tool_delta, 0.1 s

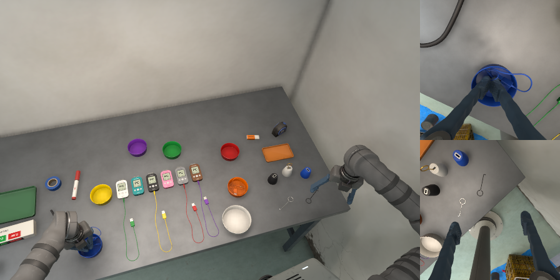R 502 1034 470, 0 100 0, 94 0 -33, 124. L -423 1199 310, 0 100 0, 78 1 63, 0. Camera 1227, 3 83 56, 100 -4 0

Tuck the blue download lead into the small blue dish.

R500500500 L500500502500501500516
